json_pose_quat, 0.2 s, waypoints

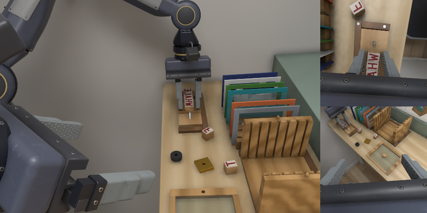R 377 -138 269, 53 58 -62, 72 -69 -4, 110. L 506 272 44, -2 -27 -96, -100 3 1, 34. Camera 451 -374 488, -3 82 -57, 100 -2 -8
{"right": {"position": [0.377, -0.138, 0.269], "rotation": [0.186, -0.830, -0.347, -0.395], "gripper": 0.110}, "left": {"position": [0.506, 0.272, 0.044], "rotation": [0.099, 0.689, -0.712, 0.092], "gripper": 0.034}}

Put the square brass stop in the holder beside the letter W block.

{"right": {"rotation": [0.186, -0.830, -0.347, -0.396]}, "left": {"position": [0.507, 0.266, 0.066], "rotation": [0.086, 0.670, -0.731, 0.096]}}
